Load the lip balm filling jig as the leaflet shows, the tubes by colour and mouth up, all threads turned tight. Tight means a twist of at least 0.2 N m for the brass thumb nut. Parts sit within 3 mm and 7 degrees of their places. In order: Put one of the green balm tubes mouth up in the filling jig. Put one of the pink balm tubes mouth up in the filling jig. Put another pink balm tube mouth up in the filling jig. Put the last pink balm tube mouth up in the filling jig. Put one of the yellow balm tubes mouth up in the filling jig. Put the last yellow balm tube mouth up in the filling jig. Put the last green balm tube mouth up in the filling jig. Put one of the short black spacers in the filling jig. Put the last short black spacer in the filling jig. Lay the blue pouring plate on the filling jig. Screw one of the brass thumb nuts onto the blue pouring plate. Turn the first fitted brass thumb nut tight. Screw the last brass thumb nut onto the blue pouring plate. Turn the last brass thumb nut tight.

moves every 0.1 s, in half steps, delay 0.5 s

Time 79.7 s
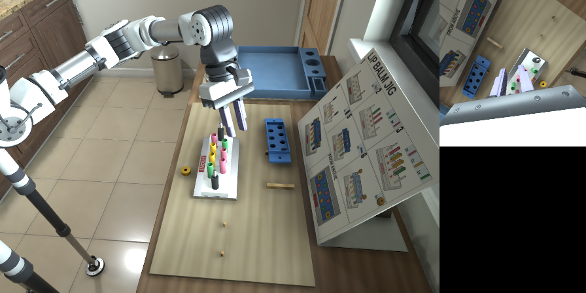C544 R512609374520594472420499439025e433586444

R557568562517542502500
R546584552516538500500
R532592537514530499500
R520592524512520499500
R511576512
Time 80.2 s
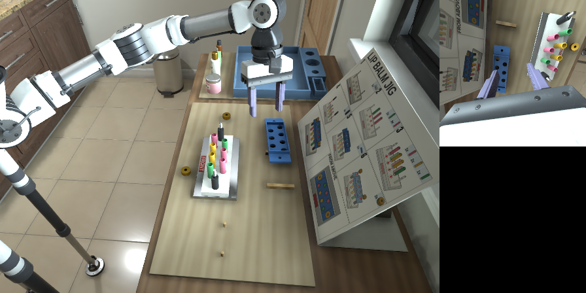C544 R530612394504598480403499475067e445583429

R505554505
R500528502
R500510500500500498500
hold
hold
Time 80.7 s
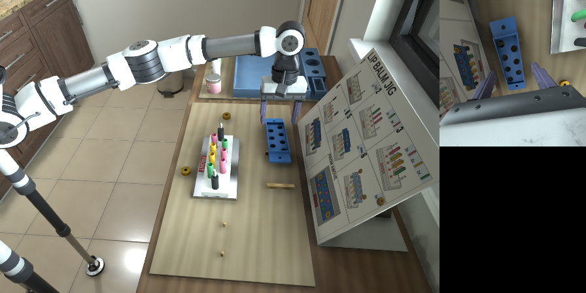C544 R541632406498600491400499505076e453590418

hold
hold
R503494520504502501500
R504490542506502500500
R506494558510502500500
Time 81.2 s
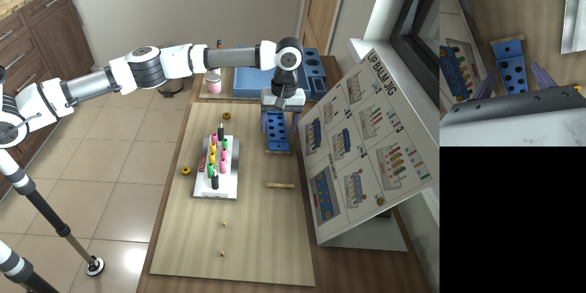C544 R542640406499600492400500506076e453593420

R507506562514502497500
R505514546510502498500
R502518526
R500514510
hold
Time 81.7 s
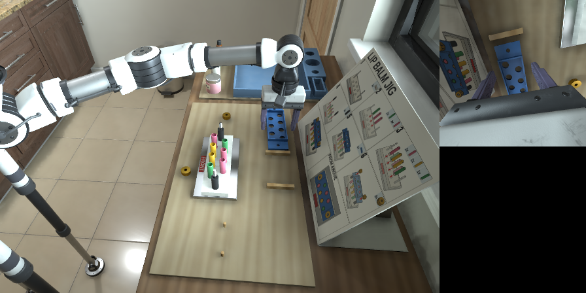C544 R542638410499600494400499506076e453592419

hold
hold
hold
R503512505
R505524511
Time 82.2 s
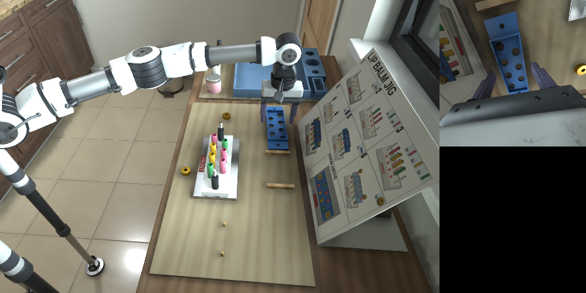C544 R543641420500600500400500507076e453593419

R502530508
R501526504
R500520500
R500514500
hold
hold
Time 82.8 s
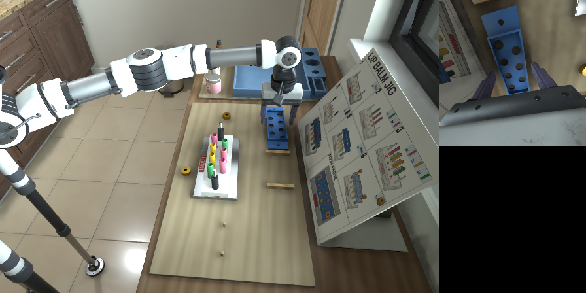C544 R544645422500600500400500507076e454594418

R500500498500500500474
hold
R500500500
hold
hold
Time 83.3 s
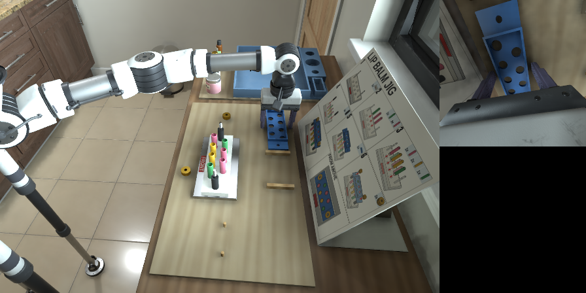C544 R544648422500600501400500507076e453596419

hold
hold
R500500500500500500490
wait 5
R500480500
R500460498500498500500
R494436493500480498500
R487428491500462500500
R484432487500446500500
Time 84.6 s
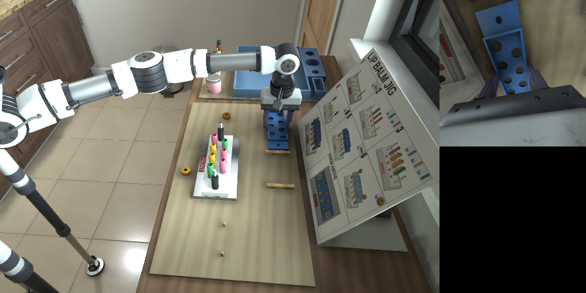C544 R544648422500600501400500507058e453597419

R481448482500436500500
R479460481500430500500
R477466481500430500500
R476470477500430500500
R473476474500430500500e482496525
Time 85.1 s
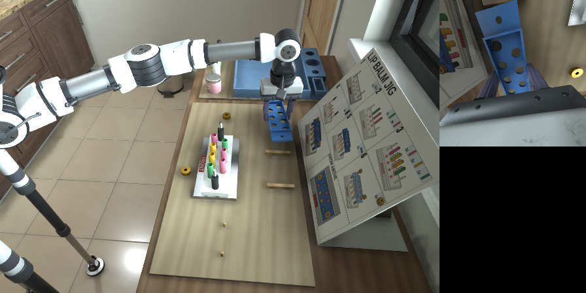C544 R543637421501600501400501493058e452591420

R470478472498430500500
R468482473498430500500
R468486473500430500500
R468488471500430500500
R467492469500430500500
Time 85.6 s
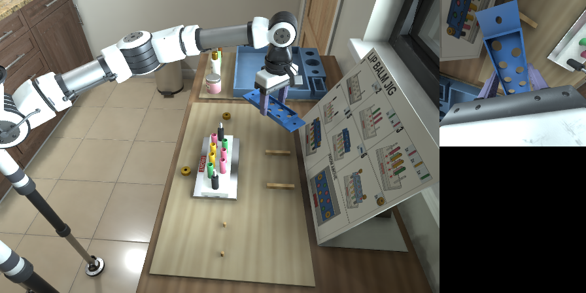C544 R537626416500600501422501437058e448585425

R466494469498432500500
R466496469500432500500
R466496471500430500500
R467498469500430500500
R468500471498430500500
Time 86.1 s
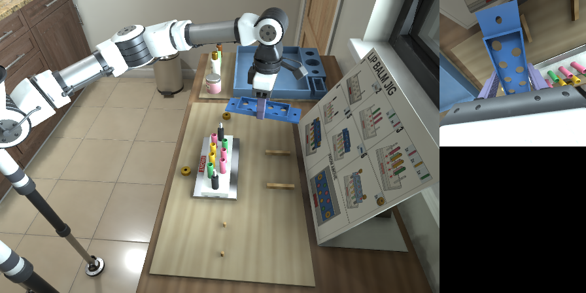C544 R529622408500600501475501403058e444584432

R467500469498430500500
R467500469500430500500
R466498469500430500500
R466498469500430500500
R463500468500430500500
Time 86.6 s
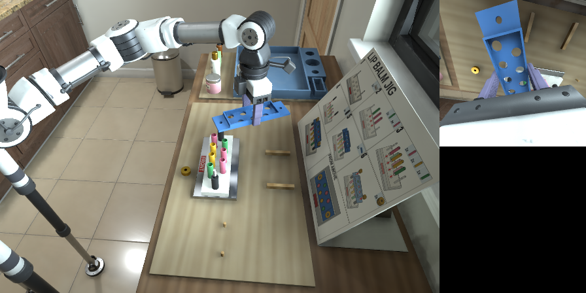C544 R520621400500600501537501407058e439582437

R460502465498432500500
R457502459498442500500e488496509
R454504458500456500500
R460508465500476500500
R471510476500490500500
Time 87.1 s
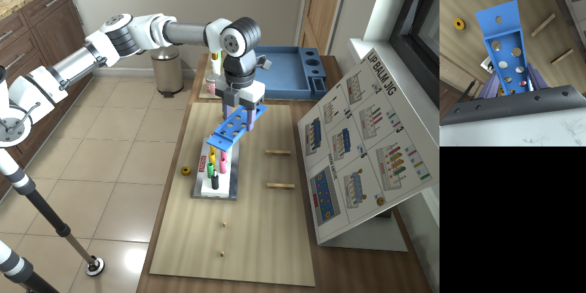C544 R511621393501600501585500447058e435580440

R484512485
R492512492
R497510497
R500506500
hold
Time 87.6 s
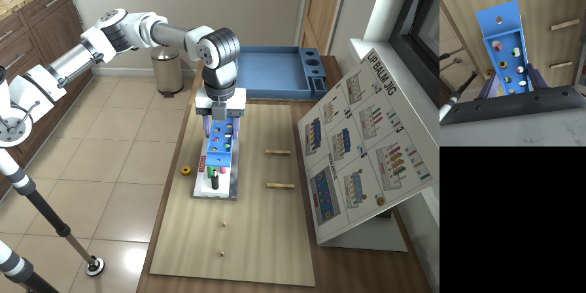C544 R500622383501600501599499490058e432578442

R500502500
hold
R500500500
hold
hold
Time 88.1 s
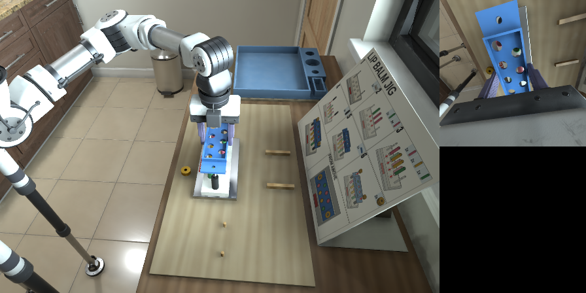C544 R498625381501600500600499491058e432579443

R502500500
R502502500498500500500
R502506500
R502510501
R500512500
R500512500
R500512500
